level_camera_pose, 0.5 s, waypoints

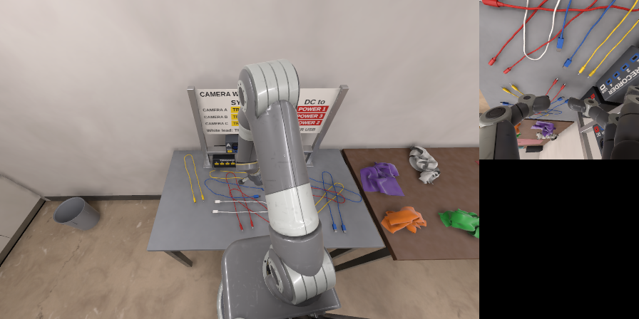R 140 818 494, 41 89 19, -29 -8 95, 29, tips 0 -27 158, 30 123 159, 0 25 160, -30 123 159. Base. Camera 989, 0 79 62, 100 0 0
R535705374541589519471492595029t500500500i500500500m500500500r500500500 B500500500

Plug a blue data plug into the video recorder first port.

R535735386544590504508492599028i500502498r500502498
